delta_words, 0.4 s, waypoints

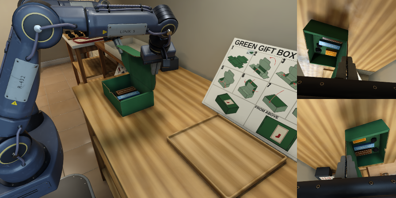R 6 289 688, -14 86 48, -96 1 -28, 2. L -155 289 969, 35 86 -37, 73 0 69, 2. Base. Camera 478, -3 52 86, 100 6 0

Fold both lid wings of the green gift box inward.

R left 29 cw 29 close 2 L left 15 near 26 ccw 30 tipleft 1 close 2 B500500500
